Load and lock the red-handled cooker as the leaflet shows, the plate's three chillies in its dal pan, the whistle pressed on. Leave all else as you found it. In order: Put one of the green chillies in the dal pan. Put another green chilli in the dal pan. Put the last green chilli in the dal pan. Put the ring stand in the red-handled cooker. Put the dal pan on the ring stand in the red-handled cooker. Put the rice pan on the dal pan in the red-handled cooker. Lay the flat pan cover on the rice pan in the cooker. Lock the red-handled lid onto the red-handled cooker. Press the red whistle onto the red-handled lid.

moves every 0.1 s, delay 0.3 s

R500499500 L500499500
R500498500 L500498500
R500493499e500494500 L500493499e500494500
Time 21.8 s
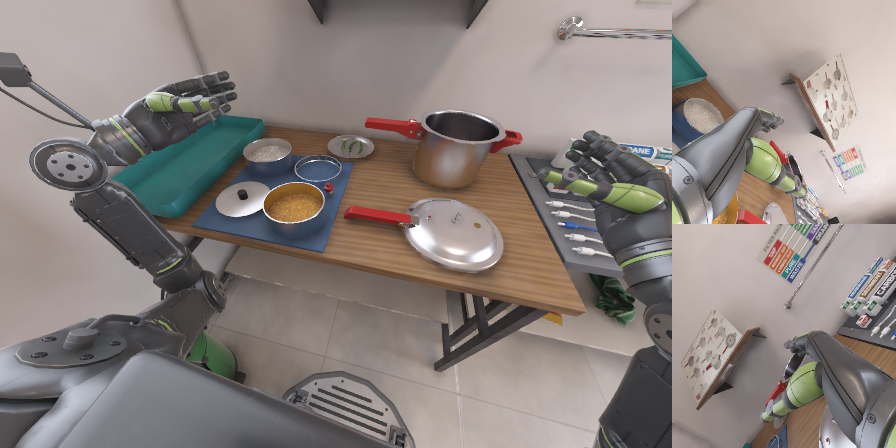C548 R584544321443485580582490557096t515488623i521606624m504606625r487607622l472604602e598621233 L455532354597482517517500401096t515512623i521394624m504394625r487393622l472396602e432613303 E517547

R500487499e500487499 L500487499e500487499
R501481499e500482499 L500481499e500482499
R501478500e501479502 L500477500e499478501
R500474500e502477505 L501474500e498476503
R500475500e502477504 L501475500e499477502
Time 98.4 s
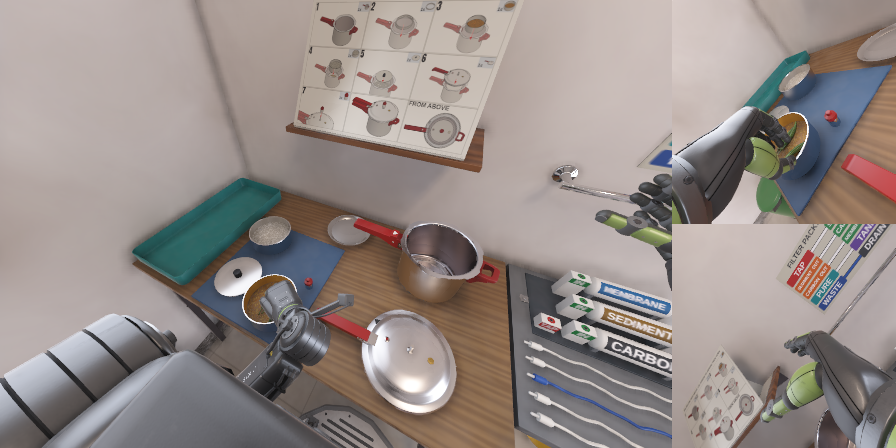C544 R597545307455485588589490544096t515488623i521606624m504606625r487607622l472604602e597623218 L472638321485596523553527420021t515471625i521435625m504436625r487435622l473433610e436632251 E526544

L502509500
L502514500
L501517500
L500517500
L500515500
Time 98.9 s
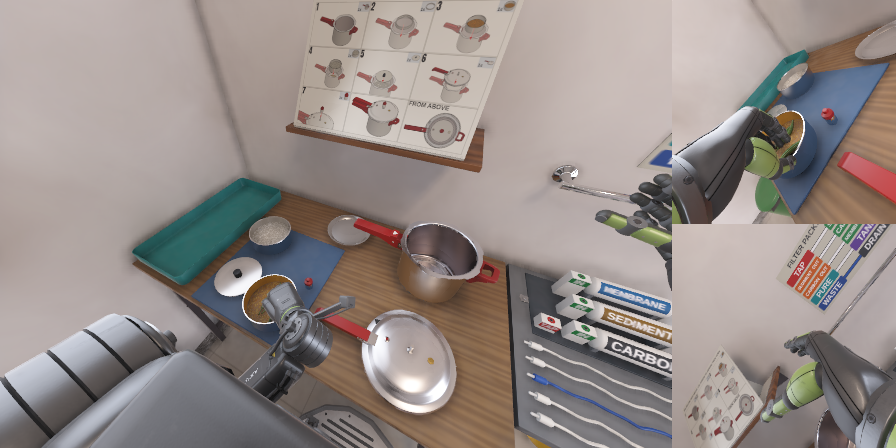C544 R597545307455485588589490544096t515488623i521606624m504606625r487607622l472604602e597623218 L473641321485596523553527420021t515471625i521435625m504436625r487435622l473433610e436632250 E526544

L500511500
L499508500t500494500i500505500m500505500r500506500l500505500
L499505500
L499503500t500494500m500505500r500506500l500506500
Lt500494500i501500500m499505500r500506500l500506500
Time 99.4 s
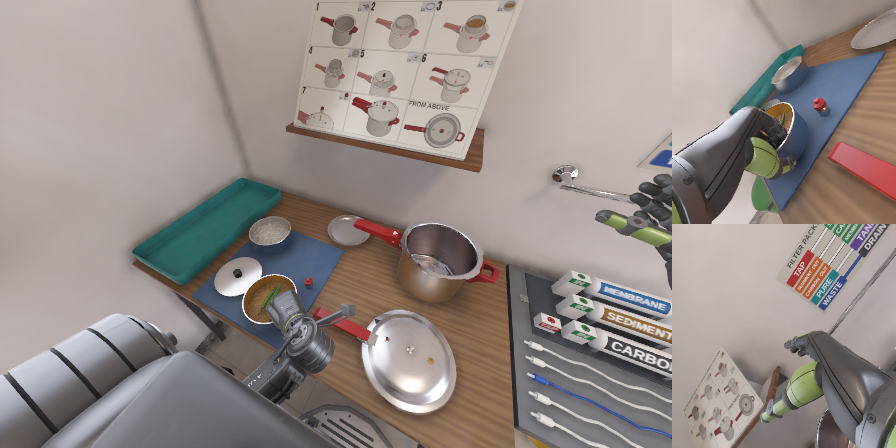C544 R597545307455485588589490544096t515488623i521606624m504606625r487607622l472604602e597623218 L474649322485596523553527420021t515471625i521435625m504436625r487435622l473433610e434631247 E526544

L500500500t500495500m499505500r500506500l500506500
Lt500495500m500505500r500506500l500506500
Lt500494500m500506500r500505500l500505500
Lt500496498i499503499m500501499r500501500l500501500
Lt502484493i499510497m500503498
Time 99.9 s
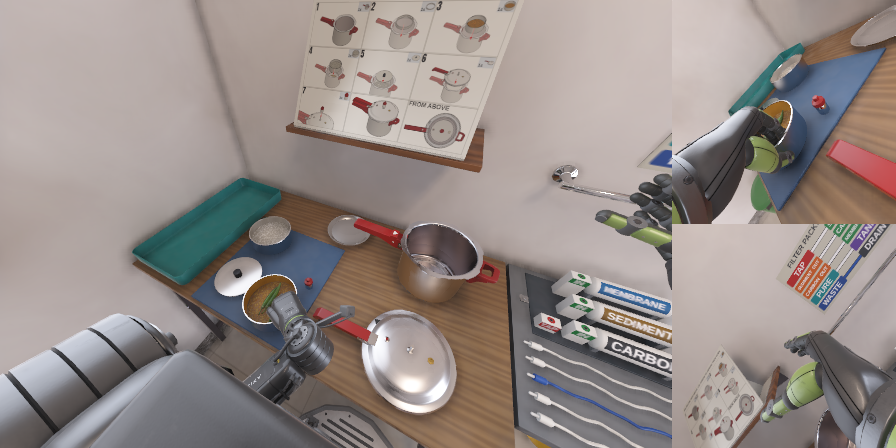C544 R597545307455485588589490544096t515488623i521606624m504606625r487607622l472604602e597623218 L473651322485596523553527420006t515462625i521438626m504444625r487445622l472443610e433631247 E526544

Lt504472485i499517494m501506496
Lt503473486i499517494m501507496
Lt502474486i499517493m501508495
Lt501472484i499519492m500510495
Lt499478489i500515494m500509496
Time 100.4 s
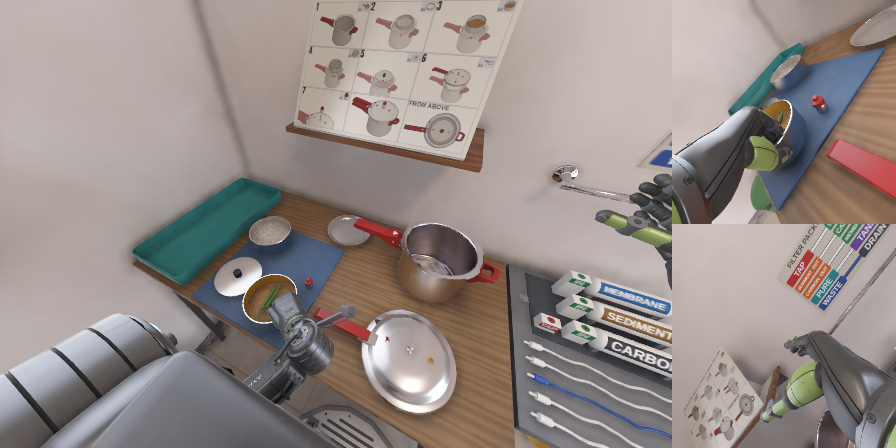C544 R597545307455485588589490544096t515488623i521606624m504606625r487607622l472604602e597622218 L474651321485596523553527420000t518454622i521440625m504447625r487447622l472445610e433631247 E526544

Lt499479489l500501499
Lt498480489i501515494m501509495l501502499
L499498500
hold
hold
hold
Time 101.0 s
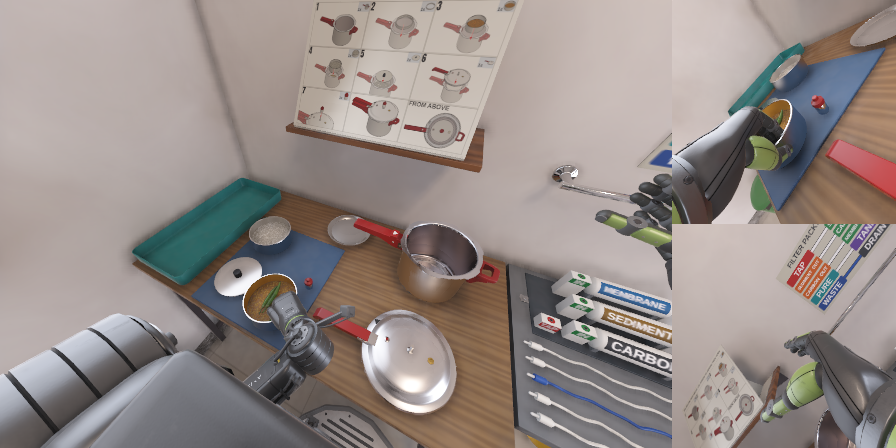C544 R597545307455485588589490544096t515488623i521606624m504606625r487607622l472604602e597622218 L474651322485596523553527420000t518453622i520441625m503447625r487447622l473445609e434631247 E526544

L499494499t496480489l500501500
L500488500e503502506
L506479505500501500500e510505514
L512471511500503500500t496478488i500516493m502509495l500502499e519508522
L520464517500504501500t497474485i500519492m502509495e530509530
L527461521500506501500t497470482i500521491m502510494l501503499e537508538
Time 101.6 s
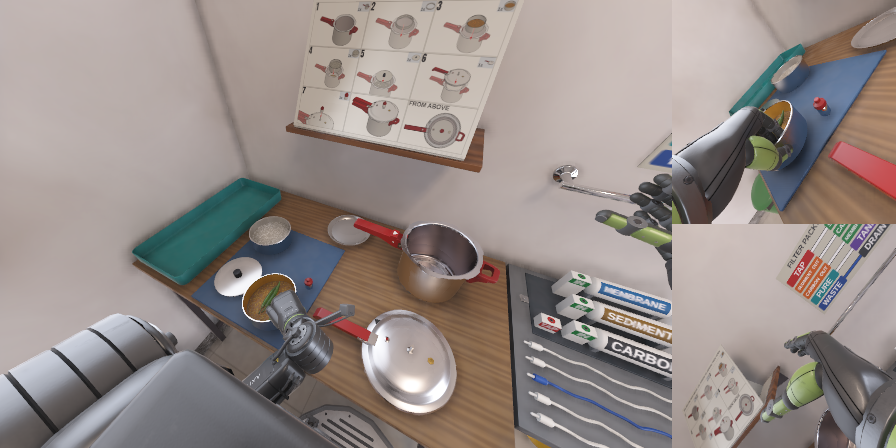C544 R597545307455485588589490544096t515488623i521606624m504606625r487607622l472604602e597622218 L474648322486596523553527420000t518453622i520441625m503447624r487447622l473445609e434631248 E526544

L531463523501507500500t497469481i501522490m501511494e540504540
L533466523501508501500e540501540
L535468523501509501500i504522489e539496539
L537470522500510500500e537492536
L539472521500510500500e536489533
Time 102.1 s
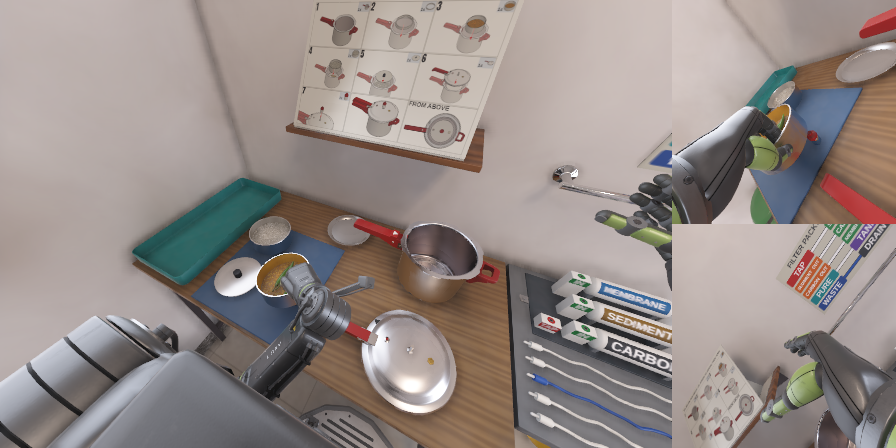C544 R597545307455485588589490544096t515488623i521606624m504606625r487607622l472604602e596623218 L485631331488596524546527415000t518453622i516442624m505448624r487447622l473446609e450635264 E526544

L540474521501511500500t495470481i503522490m500512493l500501499e532487531
L541475520502512500500e525484536
L541475519501512500500e519481539
L541477519501512500500e517478537
L543478518501513500500t495471482i503523489e515477534
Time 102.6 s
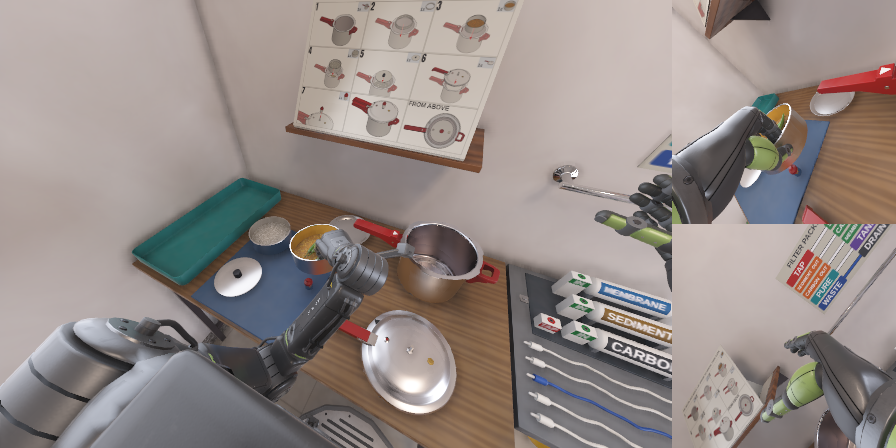C544 R597546307455485588589490544096t515488623i521606624m504606625r487607622l472604602e596623217 L507616343492597525529526408000t518453622i517442624m505448624r487447622l473446609e471630283 E526544

L544479515501515500500e514476532
L545480513501517500500t494471482l499501500e511475530
L544483510501517499500i500520490e511477524
L542484507501518499500t492470481i499519491m501511493l499503499e508478521
L538487502501519499500e507483515
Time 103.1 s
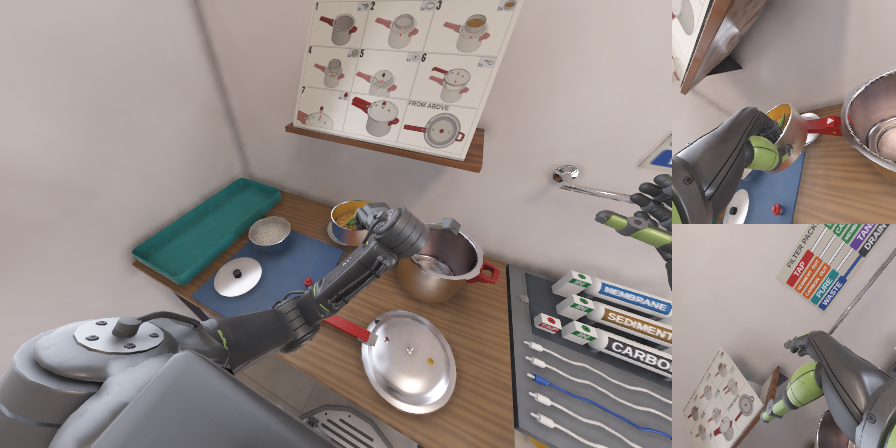C544 R597545307455485588589490544096t515488623i521606624m504606625r487607622l472604602e596623217 L531604353498596526506526404000t519453622i520442624m504448624r487447622l473445609e481618302 E526544

L534489498501519499500i502523489e504485513
L530493492501518499500i499520491l500503499e499488512
L525495489501518499500e495489512
L521499486501519499500i501521490e491493512
L517501483501519499500i503524489l501501500e489495511
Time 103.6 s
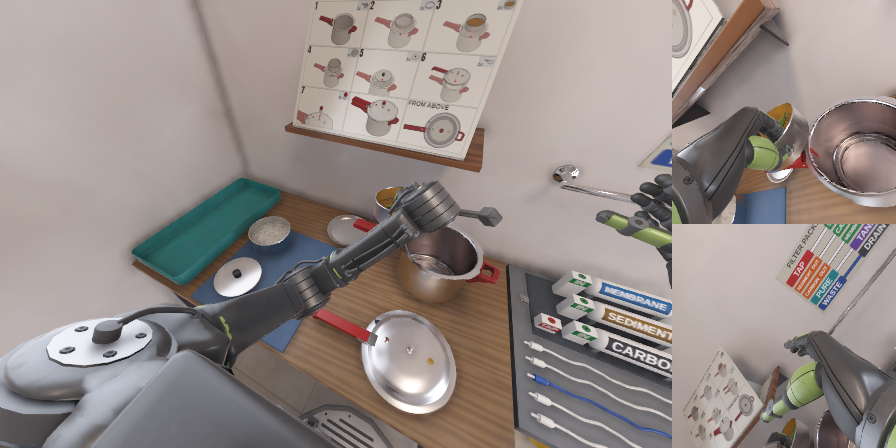C544 R596545307455485588589490544096t515488623i521606624m504606625r487607622l472604602e596622217 L554597356507597525473526407000t519453622i521442624m506448624r487447622l473445609e486607313 E526544

L514504480501518499500e486496510
L511507479501518499500i500520491m499512493e484497509
L507511480501517499500i499518492e482499508
L505513483500516499500e484503504
L503512487500513499500t490469480i496514494l499505499e488505500
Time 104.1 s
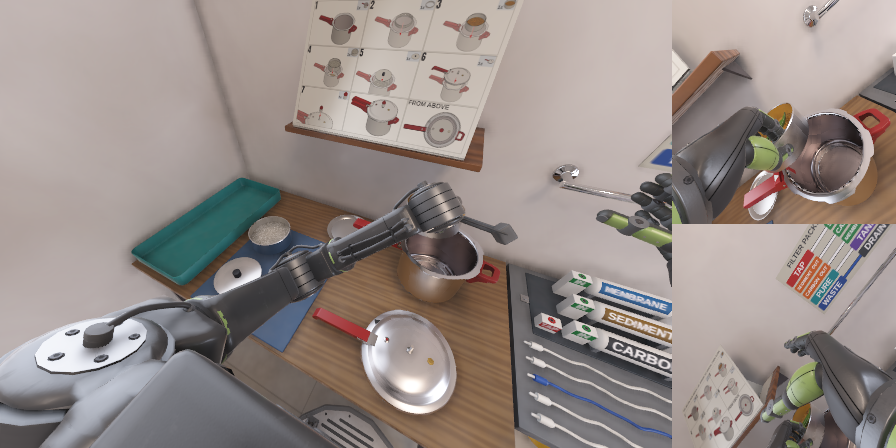C544 R596545307455485588589490544096t515488623i521606624m504606625r487607622l472604602e596622217 L566598348516596522443527422000t520453622i521442624m506448624r487447622l473445609e482602319 E526544

L501509491501509499500
L499504496i497516493
L499500498t491470481i498518492l500502499
hold
hold
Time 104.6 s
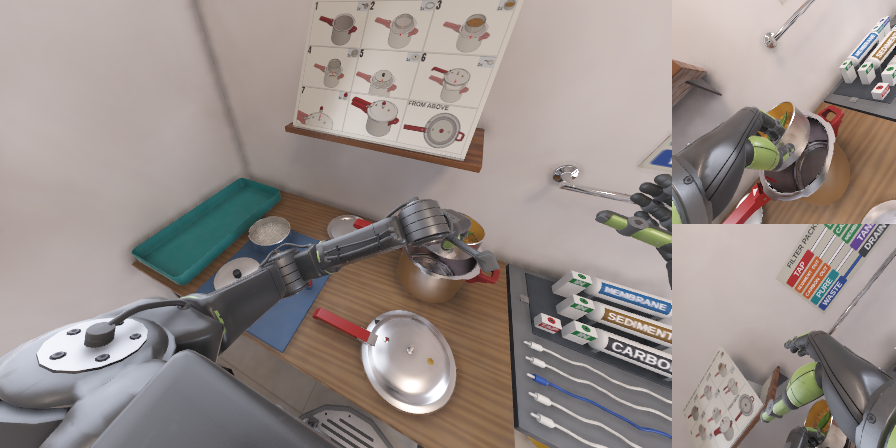C544 R596545307455485588589490544096t515488623i521606624m504606625r487607622l472604602e596623217 L570605340521596517425527440000t521453622i522442625m507448624r487447622l474446609e475603321 E526544

L498497499501501499500l501504499
hold
hold
hold
hold
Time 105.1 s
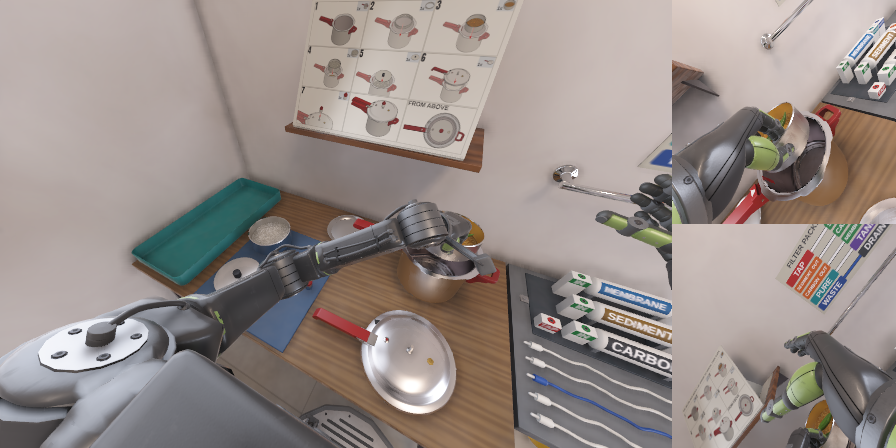C544 R596545307455485588589490544096t515488623i521606624m504606625r487607622l472604602e596623217 L570606339522596516424527441000t521453622i522442625m507448624r487447622l474445609e474604320 E526544

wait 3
L498506500501500500500
L498515500500500500500i498519491l502503498
L497526500498500501500
L498531502496500502500
L501528505493500505500i496516493l500502499
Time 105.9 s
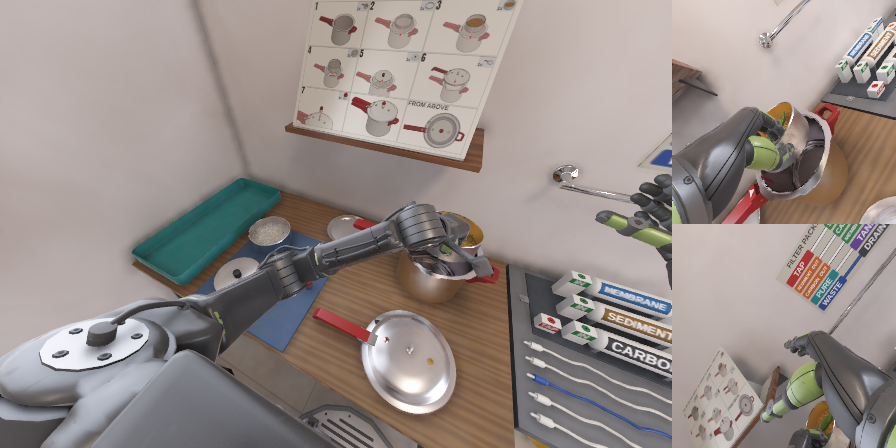C544 R596545307455485588589490544096t515488623i521606624m504606625r487607622l472604602e596623217 L570608339521596516424527441000t521453622i522442625m507448624r487447622l475446609e474604320 E526544

L504522507490500507500
L504520507488500507500
L503521506489500507500i499520491l501501499
L502516504494500504500
L501510502498500501500
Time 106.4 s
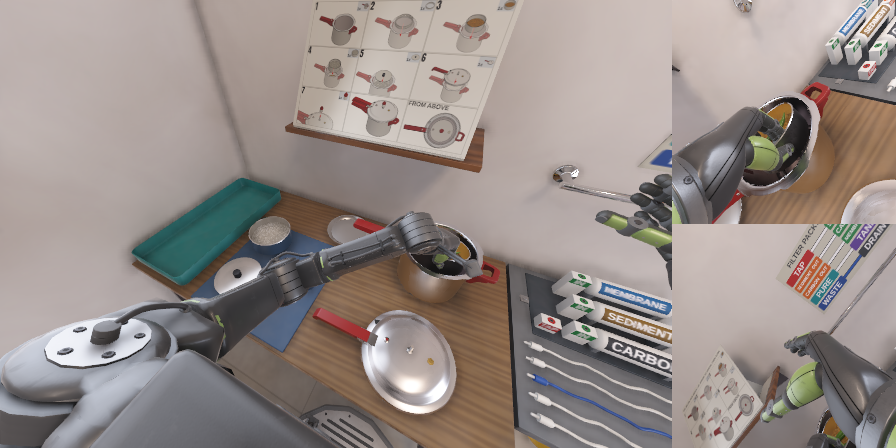C544 R596545307455485588589490544096t515488623i521606624m504606625r487607622l472604602e596623217 L571624341512599502422510438000t520453622i520442624m507448624r487447622l475446608e474607318 E526544

L500508501i497517492l500501499
L499507501500500500500
L499505501
L500504501500500501500i498519491l500501500
L499505499494500504500
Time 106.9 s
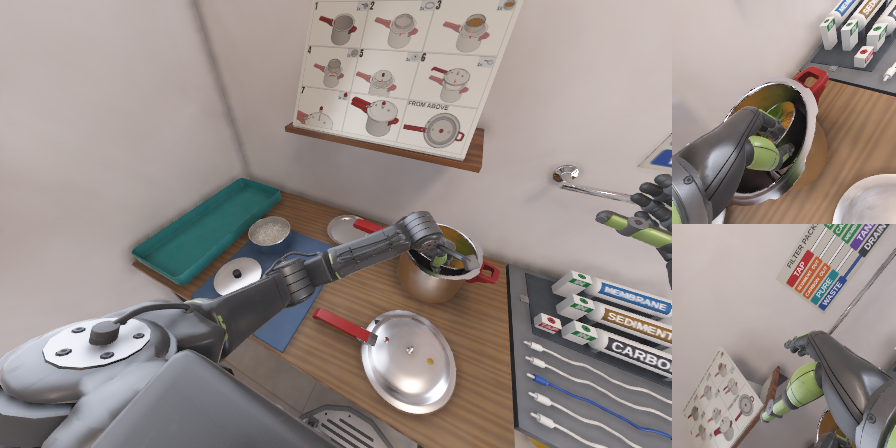C544 R596545307455485588589490544096t515488623i521606624m504606625r487607622l472604602e596623217 L572633343506600492422499438000t520453622i522442624m507448624r487447622l476444608e478606317 E526544

L497507499488500508500t492471482i500520490m498513492
L496510499488500509500i502522489l497497501
L496511498490499507500
L496512498493499505500i503522489m502512493l497498501
L496512497496500503500i501521490
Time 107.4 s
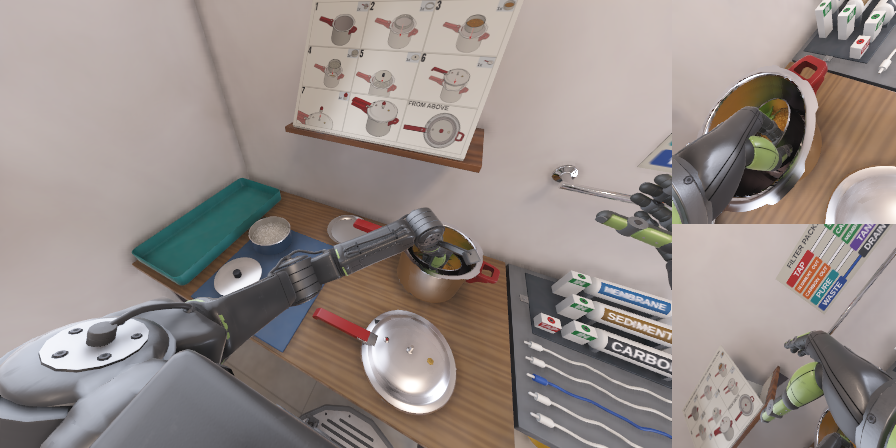C544 R596545307455485588589490544096t515488623i521606624m504606625r487607622l472604602e596623217 L571637343497598480422485439000t517453622i516443624m504447624r487447622l476445608e481604317 E526544

L496512496t494469481i500519491l500501500
L496512496499500501500t493468480i499517492m498514492l500502500
L496509497
L497506499499500500500t494467479i501518492
Lt496468480i502520491m503512494l500502500
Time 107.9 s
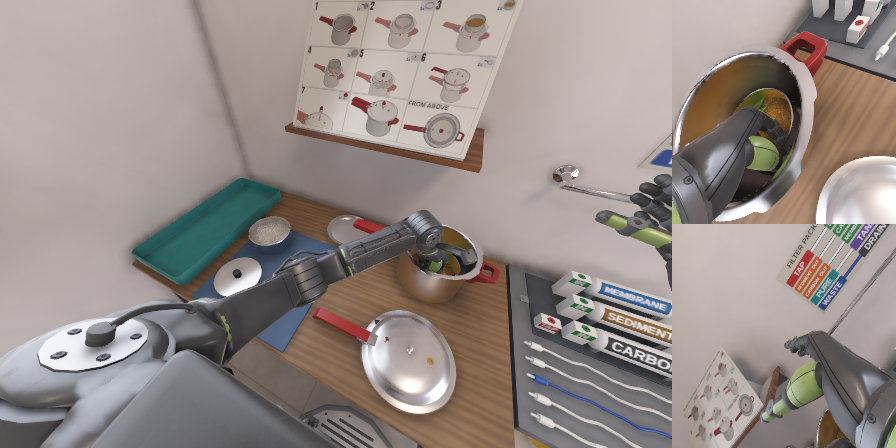C544 R596545307455485588589490544096t515488623i521606624m504606625r487607622l472604602e596623217 L570644341491595471424475440000t519456623i519444623m508446624r487447622l473442609e484604316 E526544

L498500499499500500500
hold
Lt493466479i499516493m499514492l500502500
Lt492465478i497513494m498514491r501503498
Lt497473486i498509496m498512493r501503499
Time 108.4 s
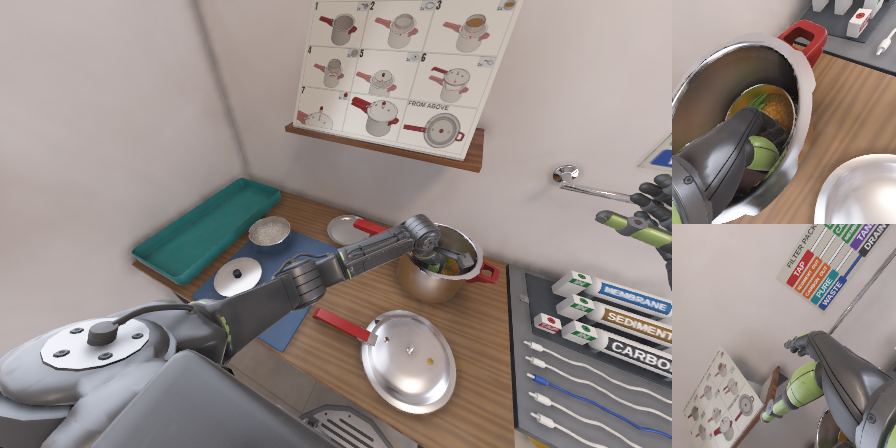C544 R596545307455485588589490544096t515488623i521606624m504606625r487607622l472604602e596623217 L569647341491595471424474440000t519456623i523444624m507446625r487447622l473445609e484605315 E526544

L499500500t498491496i500503499m500504498r500501500l500499500
Lt502502500i501499500m504499501r500499500l500498500
L499499500t501504500i501497500m502497500r499496500l500495500
Li501497500m501496500r500496500
Lm501497500
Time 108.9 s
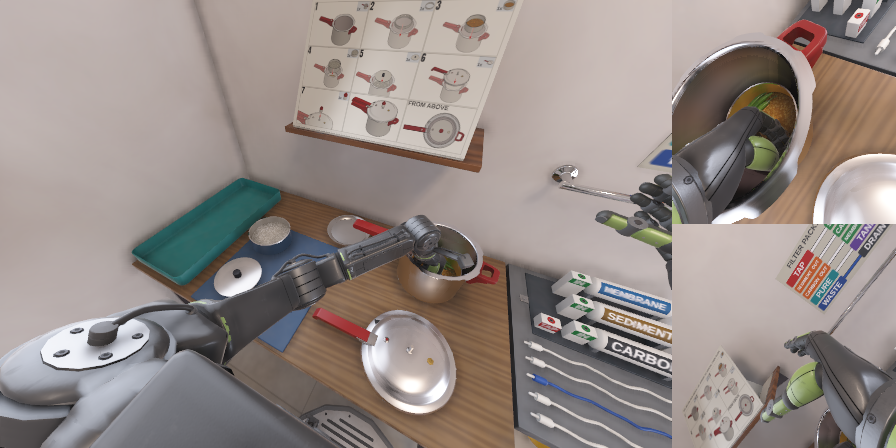C544 R596545307455485588589490544096t515488623i521606624m504606625r487607622l472604602e596623217 L569647341490595470424474440000t519457623i522444624m506446624r487447622l473446609e484605315 E526544

Li501500500
L499498500i500503500m501500500
L500498501i500504500
L501498501
L501497501
L500492501
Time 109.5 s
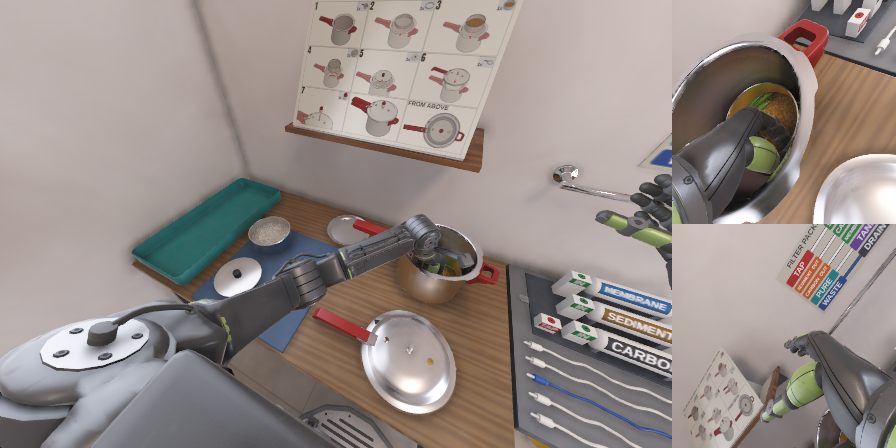C544 R596545307455485588589490544096t515488623i521606624m504606625r487607622l472604602e596623217 L569647341490595470424473441004t519461623i524441624m508443625r487443622l473441609e484605315 E526544

L500485501
L499479502503500498500t500498500
L499475504506500496500
L499475508510500493500t499501500i500499500m500499500r500498500l500498500e488498507
L499476509513500491500t498508501i499493501m498494501r500491500l500492500
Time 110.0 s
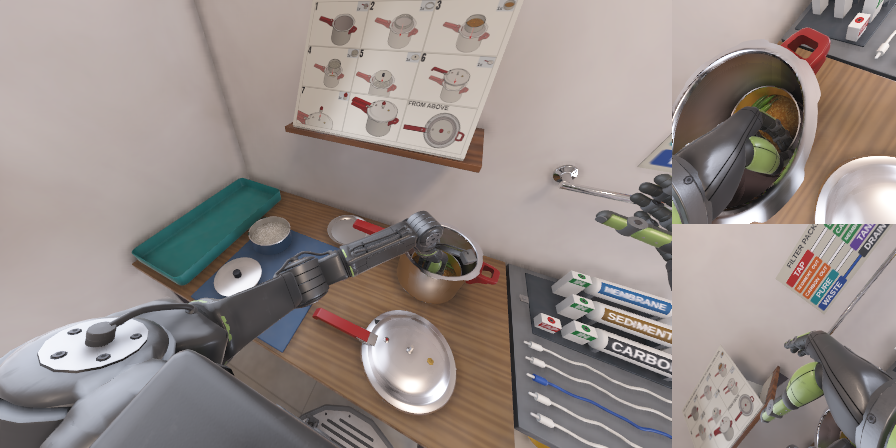C544 R596545307455485588589490544096t515488623i521606624m504606625r487607622l472604602e596623217 L570644342490595470424473440004t519462624i523444624m508443624r487443622l473441609e485603316 E526544

L498476507514500490500t497509501i498492501m498493501l500492500
L498474504514500489500t497508501i498493501m497494501r500494499
L497471501514500489500
L497469498514500490500m498499500
L497471497513500491500
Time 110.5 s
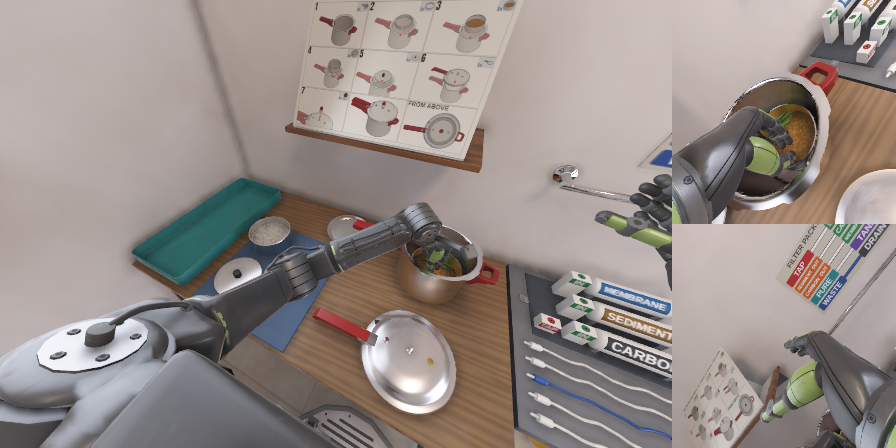C544 R596545307455485588589490544096t515488623i521606624m504606625r487607622l472604602e596623217 L571631346504599489422496437013t518466624i522439625m507438625r487436622l473435609e478604319 E526544

L497474497512500491500
L497479498510500493500
L497484498507500495500t499501500
L498491499
L499497500501500499500
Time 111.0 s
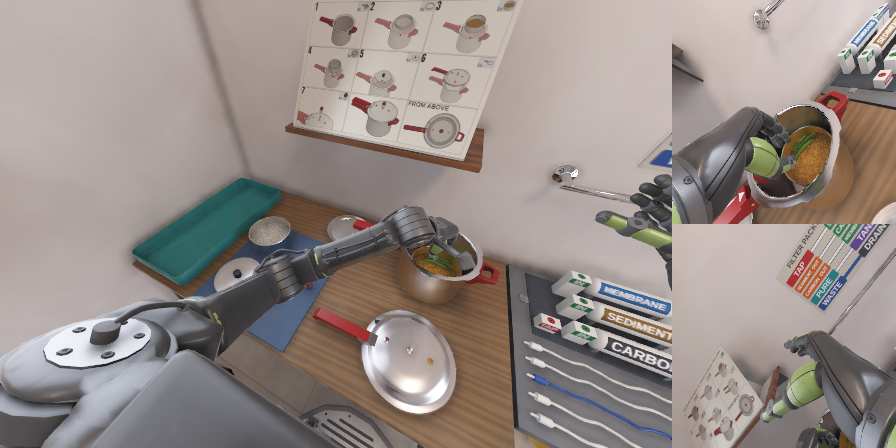C544 R597545307455485588589490544096t515488623i521606624m504606625r487607622l472604602e596623217 L571616347522596515424527440020t516470625i521436625m504436625r487434621l473433609e471607319 E526544

hold
hold
hold
L498510500t500493500i500504500m500505500r500504500l500505500
L498523502
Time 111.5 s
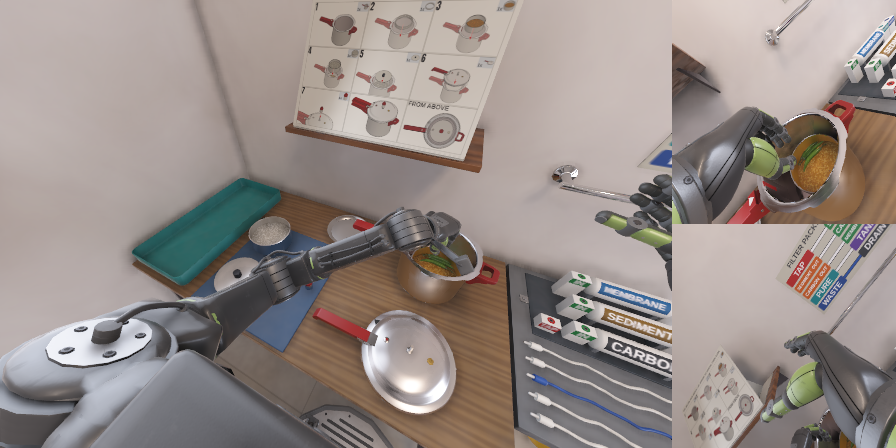C544 R597546307455485588589490544096t515488623i521606624m504606625r487607622l472604602e596623217 L571612347527594521426534442020t515471625i521436625m504436625r487434621l473433609e470607319 E526544

L497534505499500501500i500505500m500505500r500504500
L497538506497500504500t500494500i500505500m500505500r500504500l500505500
L499529505494500508500t500494500i500505500m500505500r500504500l499505500e506497503
L501516504490500512500t500494500i500505500m500506500r500504500
L500509504488500515500t500495499i500505500m500506500r500504500l500505500
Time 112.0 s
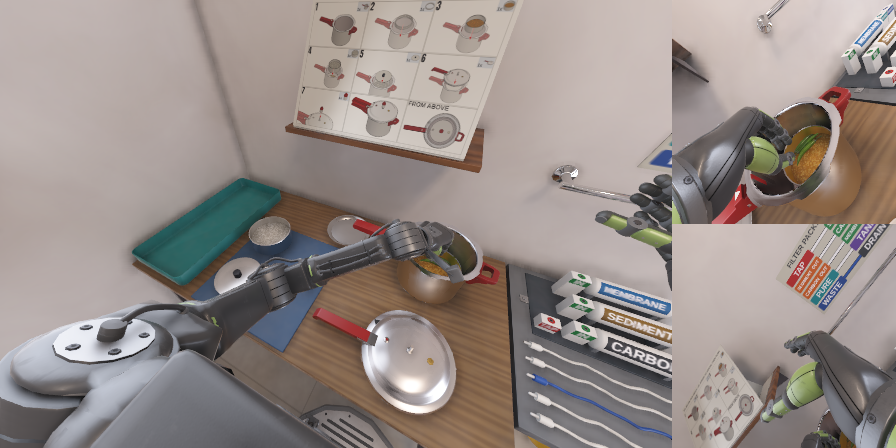C544 R597545307455485588589490544096t515488623i521606624m504606625r487607622l472604602e596623217 L570623348525595520425532442009t515465625i521440625m504441625r487439621l473438609e468610317 E526544

L500508503488500515500i500505500m500505500r500504500l500505500
L500508503489500515500t500493498i500503499m500501499r500506500
L500507503489500514500t502480492i499510496m500504497
L500507503489500514500t503474488i499513494m500506496
L500509502490500512500t502484494i499508497m500504499
